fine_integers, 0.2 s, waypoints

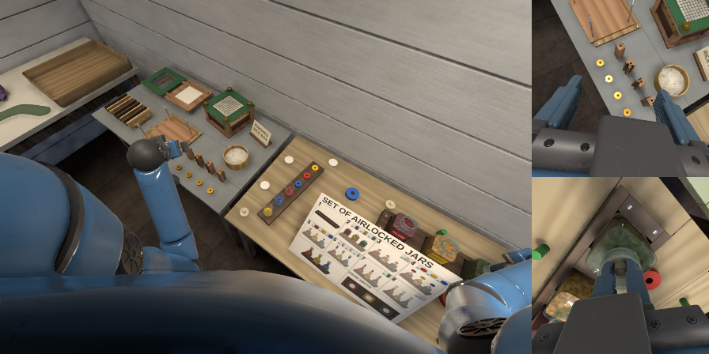R 359 -687 131, 0 0 -100, -88 -47 0, 18. L 448 427 317, 58 33 -74, 50 -87 0, 94. Base. Camera 96 16 887, 49 12 -86, 24 -97 0
35903,-68655,13127,26958,-16085,-21,1761,44754,42703,31712,-26791,-7126,-10272,9400,0,0,0

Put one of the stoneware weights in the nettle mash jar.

35916,-68663,13095,26971,-16089,-9,2750,44750,42698,31714,-26794,-7129,-10271,9400,-3,-2,-2
